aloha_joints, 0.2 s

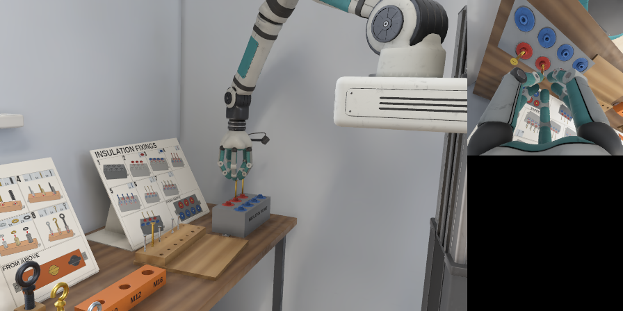R joints 36 56 90 0 33 -103, 525 -338 169, 0 0 -100, 39 92 0, 22, tips 0 -19 146, 18 -6 146, 11 15 146, -12 15 146, -18 -6 147. Torso joints 864. Base. Camera 99 858 432, 34 -93 -15, -94 -35 3
[0.628, 0.979, 1.573, -0.003, 0.582, -1.792, 0.14, 0.000, -0.019, 0.146, 0.018, -0.006, 0.146, 0.011, 0.015, 0.146, -0.012, 0.015, 0.146, -0.018, -0.006, 0.147, 0.864, 0.000, 0.000, 0.000]

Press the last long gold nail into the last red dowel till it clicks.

[0.552, 0.928, 1.635, -0.004, 0.575, -1.717, 0.14, 0.000, -0.019, 0.146, 0.018, -0.006, 0.147, 0.011, 0.015, 0.146, -0.012, 0.015, 0.146, -0.018, -0.006, 0.146, 0.864, 0.000, 0.000, 0.000]
